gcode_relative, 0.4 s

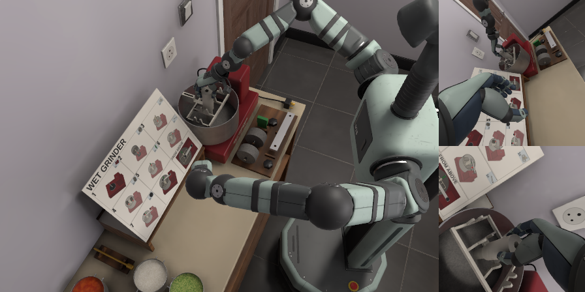R 616 -263 1047, -1 -2 -100, 99 -11 -1, 33, tips 13 16 104, 18 60 105, 4 63 105, -10 56 103. L 564 151 1145, 1 0 -100, -17 98 0, 45, tips 12 -11 104, 18 -68 106, 3 -68 105, -10 -69 102. Base. Camera 450 640 2085, 8 -55 -83, -100 -9 -4

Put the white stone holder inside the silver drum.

T1 G91 G1 X0.5 Y0.0 Z-8.8 A0.0 B0.0 C0.0 S18.0
